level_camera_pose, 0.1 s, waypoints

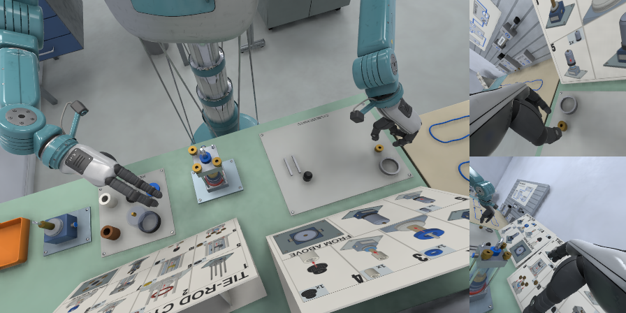R -236 465 169, 46 88 -11, 71 -44 -55, 96, tips 15 -12 123, 21 106 124, 4 106 125. L 330 608 322, 0 100 -1, -92 0 40, 20, tips 15 -22 124, 15 -71 126, 6 -43 74. Base. Camera 669, -9 90 43, 99 10 0
R441616292546588489571456445096t500500500i500500500m500500500 L582652330500600499408500540020t500500500i500500500m500500500 B500500500

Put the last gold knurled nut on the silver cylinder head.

L583655331499600500409499541021t500501500i501500499m500500499
